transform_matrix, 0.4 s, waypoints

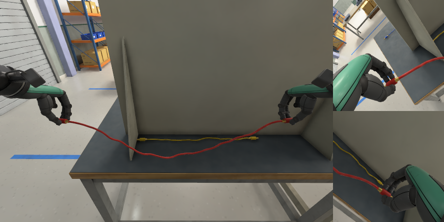R 487 -382 240, 0 -7 -100, 99 14 -1, 9, tips 16 35 124, 24 59 125, 6 59 125, -10 42 56, -22 42 51. L 489 328 237, 0 2 -100, -99 15 0, 9, tips 15 -34 124, 23 -58 125, 6 -58 125, -11 -42 56, -22 -42 51. Base. Head 0 28. Camera 134 0 497, 84 0 -55, 0 -100 0
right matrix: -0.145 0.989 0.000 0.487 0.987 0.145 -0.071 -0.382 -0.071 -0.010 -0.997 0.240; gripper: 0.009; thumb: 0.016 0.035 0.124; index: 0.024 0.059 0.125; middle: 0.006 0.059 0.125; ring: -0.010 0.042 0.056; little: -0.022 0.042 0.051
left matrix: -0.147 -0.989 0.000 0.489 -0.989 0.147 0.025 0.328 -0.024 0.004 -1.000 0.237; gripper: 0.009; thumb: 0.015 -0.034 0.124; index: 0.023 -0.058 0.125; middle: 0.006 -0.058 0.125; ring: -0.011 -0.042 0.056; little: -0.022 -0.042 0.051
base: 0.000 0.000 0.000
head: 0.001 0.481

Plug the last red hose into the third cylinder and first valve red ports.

right matrix: -0.186 0.983 0.005 0.491 0.981 0.185 -0.064 -0.342 -0.064 -0.007 -0.998 0.289; gripper: 0.000; thumb: 0.017 0.053 0.117; index: 0.022 0.051 0.122; middle: 0.006 0.049 0.120; little: -0.021 0.042 0.051
left matrix: -0.195 -0.981 0.000 0.492 -0.981 0.195 0.020 0.341 -0.019 0.004 -1.000 0.291; gripper: 0.000; thumb: 0.017 -0.052 0.118; index: 0.022 -0.049 0.122; middle: 0.006 -0.049 0.121; ring: -0.011 -0.043 0.056; little: -0.021 -0.041 0.051
